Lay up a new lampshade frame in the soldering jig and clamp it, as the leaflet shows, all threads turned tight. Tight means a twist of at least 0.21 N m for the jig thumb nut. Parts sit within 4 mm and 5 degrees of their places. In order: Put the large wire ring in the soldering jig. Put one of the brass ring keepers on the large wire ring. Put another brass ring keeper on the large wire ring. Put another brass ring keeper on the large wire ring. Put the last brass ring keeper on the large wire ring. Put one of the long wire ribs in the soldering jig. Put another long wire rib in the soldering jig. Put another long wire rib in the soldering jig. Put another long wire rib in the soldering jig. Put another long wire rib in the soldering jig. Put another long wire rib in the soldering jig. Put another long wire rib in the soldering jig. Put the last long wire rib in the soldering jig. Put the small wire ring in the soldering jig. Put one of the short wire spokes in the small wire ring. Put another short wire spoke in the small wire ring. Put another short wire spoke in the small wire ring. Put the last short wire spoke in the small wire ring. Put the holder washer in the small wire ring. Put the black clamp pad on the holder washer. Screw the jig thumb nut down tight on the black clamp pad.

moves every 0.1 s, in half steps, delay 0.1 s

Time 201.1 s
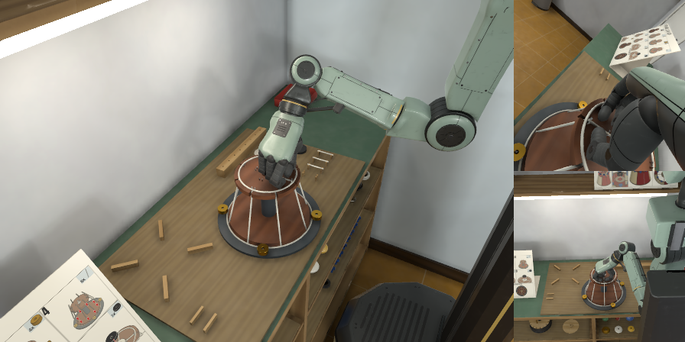C539 R510653426495600502449500414004t522539629i524573630m508552586r487548580e603620430

R513462519500502500500t501501500m499500503
R530468546500504500500
R544480567500506502500m500501501
R553496580500506502500
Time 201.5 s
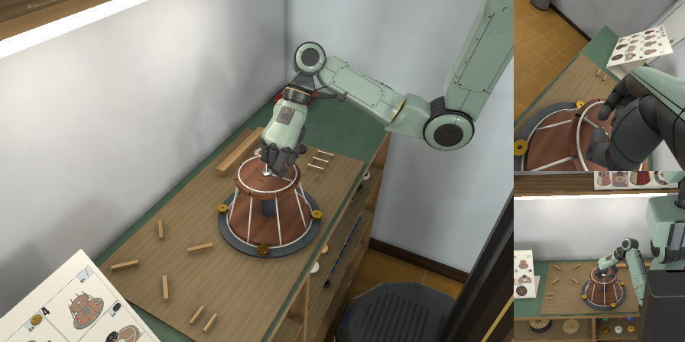C539 R514646433495600502447499415004t523539628i524574631m508552589r487548580e605620431

R554510584500506500500
R552522584500506498500
R547536581500504498500
R540548579499504496500
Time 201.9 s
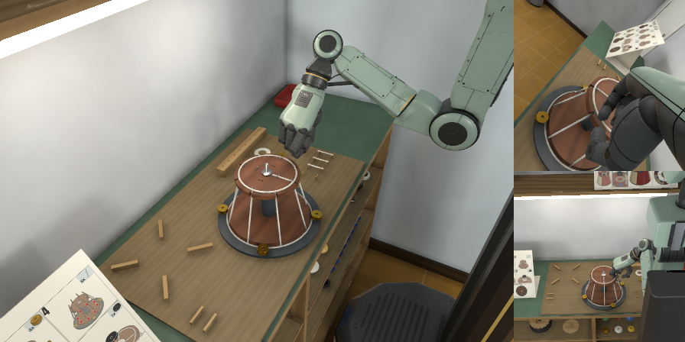C539 R526649451493600501443497418004t523540629i524574631m508552590r487548580e609621431

R532560572498502492500
R525570568495500489500
R518576564495496487500
R513580563494494485500
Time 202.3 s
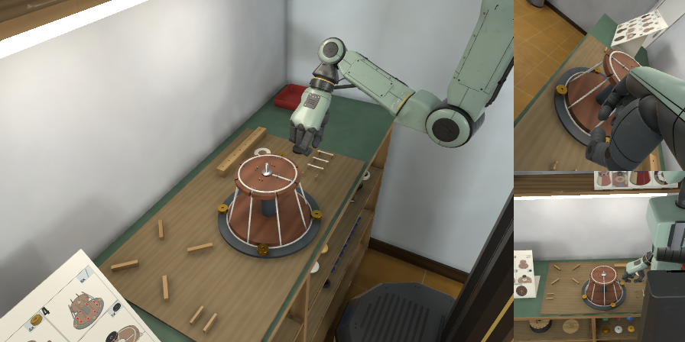C539 R533663466499600497443497418004t523540629i524574631m508552590r487548580e605620436

R513576559494492483500
R512568555494492483500
R510560547494492485500
R506556533497494488500
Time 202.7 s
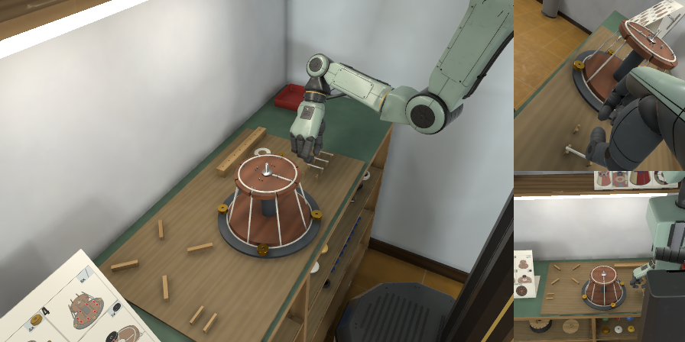C539 R536679478511599491447498415004t523540629i524574631m508552590r487548580e596617449

R505552519
R502542508
R500530500
R500514500502500500500
